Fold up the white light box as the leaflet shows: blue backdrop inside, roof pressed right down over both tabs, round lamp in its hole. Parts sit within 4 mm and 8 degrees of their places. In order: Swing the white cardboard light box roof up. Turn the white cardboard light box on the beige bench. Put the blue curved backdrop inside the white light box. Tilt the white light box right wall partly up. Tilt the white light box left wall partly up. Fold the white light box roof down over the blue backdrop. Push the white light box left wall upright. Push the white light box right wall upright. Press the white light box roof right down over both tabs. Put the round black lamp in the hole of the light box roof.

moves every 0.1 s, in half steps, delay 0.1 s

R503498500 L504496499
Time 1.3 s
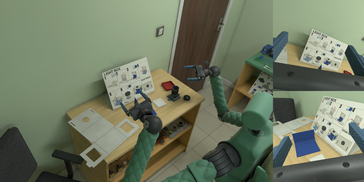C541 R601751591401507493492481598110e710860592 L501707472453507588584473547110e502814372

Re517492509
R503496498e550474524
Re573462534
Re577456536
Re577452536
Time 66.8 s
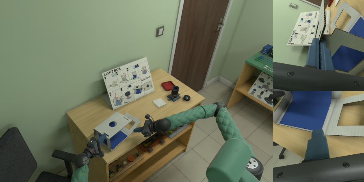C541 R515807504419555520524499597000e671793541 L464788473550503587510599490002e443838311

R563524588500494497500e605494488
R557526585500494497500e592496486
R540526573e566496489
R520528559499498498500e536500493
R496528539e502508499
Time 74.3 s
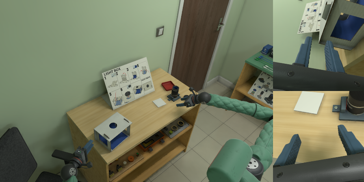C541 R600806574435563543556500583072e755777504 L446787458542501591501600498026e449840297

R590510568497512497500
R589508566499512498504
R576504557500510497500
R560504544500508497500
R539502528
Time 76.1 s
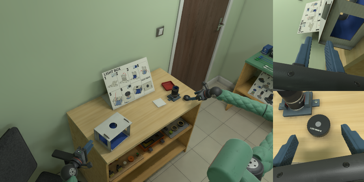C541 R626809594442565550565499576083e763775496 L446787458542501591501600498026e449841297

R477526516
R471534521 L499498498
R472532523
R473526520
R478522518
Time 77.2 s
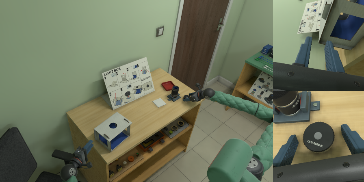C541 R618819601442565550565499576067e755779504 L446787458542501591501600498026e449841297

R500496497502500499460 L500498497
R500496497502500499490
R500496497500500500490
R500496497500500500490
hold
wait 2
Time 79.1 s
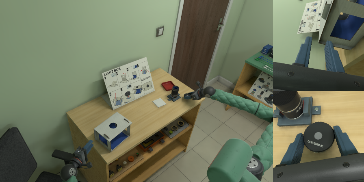C541 R617812600443565550565499576056e755777504 L446787458542501591501600498026e449841297

R439448433500494500500
R429460421500492500500
R427464418500492500500
R427466418500492500500
R424466418498492501500
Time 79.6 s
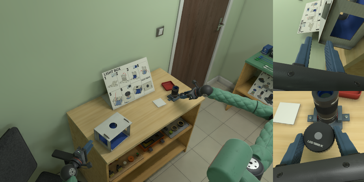C541 R599799581440565546560499580056e749777510 L446787458542501591501600498026e449841297

R425466416498492501500
R427468418500492500500e449494539
R427466418500492500500
R427464418500492500500
R427466418500492500500
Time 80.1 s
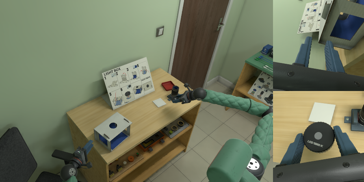C541 R581792562437565542555499584056e737776519 L446787458542501591501600498026e449841297

R425468419500492500500
R424470420500492500500e426492546
R421470420500492500500e416492546
R417472426500492500500e406490547
R413478429498492501500e399494545
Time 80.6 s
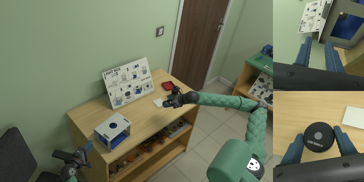C541 R558784540434565537548499588056e717774531 L445787457542501591501600498026e449841297

R411482436500492503500e394496541
R408486439501492502500e389500538
R406488443500492500500e383500535
R403492446500492500500e381494529
R401492450500492500500
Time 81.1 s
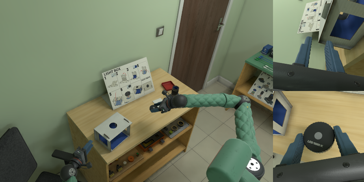C541 R532781524432565532542499591056e688772540 L445787457542501591501600498026e450840297

R402494451501492502500
R401492450500492503500e380502512
R402492451500492503500e386496506
R402492451500492500500
R401494450500492500500
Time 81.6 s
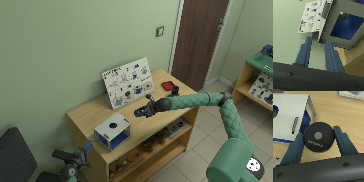C541 R505780512429565527535499594056e659770543 L445787457542501591501600498026e449840297

R402494451501492502500
R401492450501492502500e385496487
R402492451500492500500e389492483
R409492453498494501500e397494479
R428502464500494503500 Le498500504
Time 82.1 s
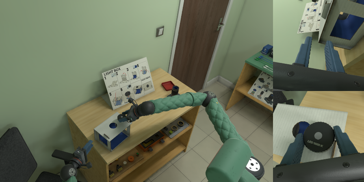C541 R482779501428566523529499596056e631768540 L445787457542501591501600498026e449840297

R449510473
R476518486
R493526495
R502516499
hold
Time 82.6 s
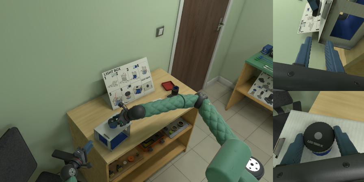C541 R472785496427565521527499596056e624771538 L445787458542501591501600498026e449839297

hold
hold
hold
hold
R504498502
R506498501
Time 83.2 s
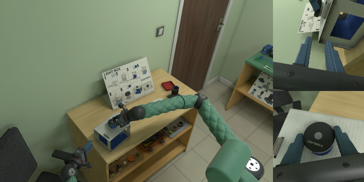C541 R472785496427565521527499596056e624771538 L445787457542501591501600498026e449839297

R506496501
hold
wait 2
R502508496
R501518494
R501520494
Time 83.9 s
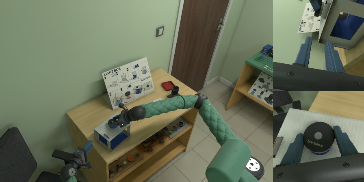C541 R472786496427565521527499596057e624772538 L445787457542501591501600498026e449839297

R503518497
R502522499
R500524500
R497522500499500496500
hold
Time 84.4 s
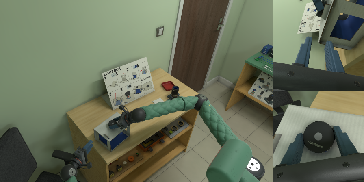C541 R473788495426563522527499596056e625774538 L445787457542501591501600498026e449840297

hold
R500510500
R503498500498500494500
R504492499495500488500
R504486499496500483500
R506482498495500481500
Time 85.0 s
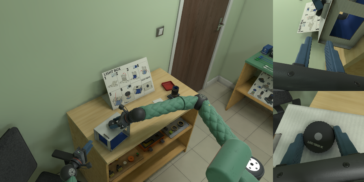C541 R472787495431569520527499596056e623771538 L445787458542501591501600498026e449840297

R507484496494500484500
R506488498497500490500
R504494499499500496500
hold
hold
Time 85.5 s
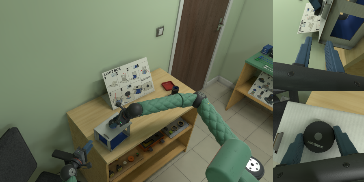C541 R473785495437575518527500596056e621767537 L445787457542501591501600498026e449839297

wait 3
R500498497
hold
hold
R504496499
hold
R504500499
R504506499
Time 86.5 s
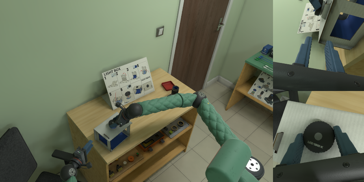C541 R473786495437575518527500596056e620767537 L445787457542501591501600498026e449839297

R506512501
R504514502
R503510500
hold
hold
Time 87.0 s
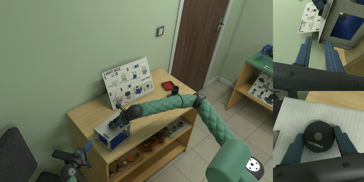C541 R473789495437575518527500596056e621769537 L445787457542501591501600498026e449839297

hold
R502498499500500500524
hold
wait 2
R504496499
hold
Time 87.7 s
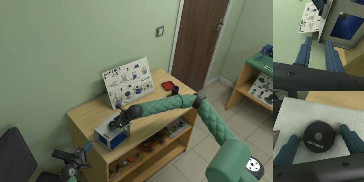C541 R473789495437575518527500596080e621769537 L445787457542501591501600498026e449839297

R509490498e500494500
R519476495
R536456491
R551438486
R557426484
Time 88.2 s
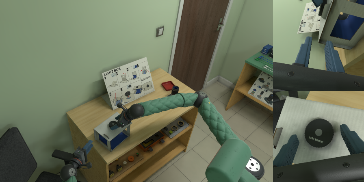C541 R480781493437575518527500596080e625764538 L445787457542501591501600498026e449839297

R554422484
R544438487
R529456491
R517476496
R510488500
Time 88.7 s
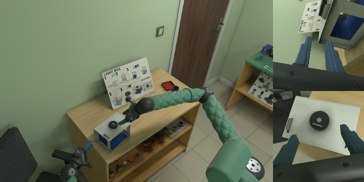C541 R489768490437575518527500596080e631757539 L445787457542501591501600498026e449839297

hold
R503496500
hold
hold
hold
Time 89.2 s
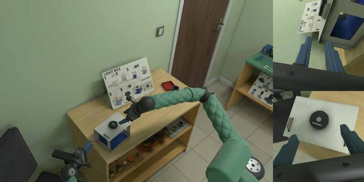C541 R489767490437575518527500596080e631757539 L445787457542501591501600498026e449839297

hold
hold
hold
hold
hold
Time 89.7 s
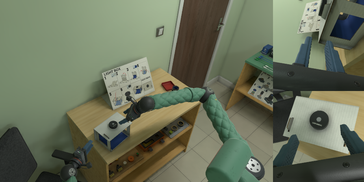C541 R489767490437575518527500596080e631757539 L445787457542501591501600498026e449839297

done
